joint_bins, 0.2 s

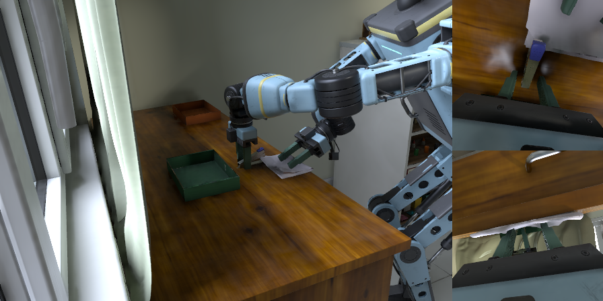R joints 86 6 -94 103 -9 -76 -98, 493 126 16, 81 37 -45, -41 91 0, 50. L joints 112 19 -92 65 85 -82 -108, 623 127 16, -1 -1 -100, -41 91 0, 40. Torso joints 341. Base. Camera 583 1176 492, 8 -92 -38, -100 -6 -6

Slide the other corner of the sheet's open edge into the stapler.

127 128 128 126 127 129 129 115 128 127 128 126 128 128 127 93 128 128 128 128
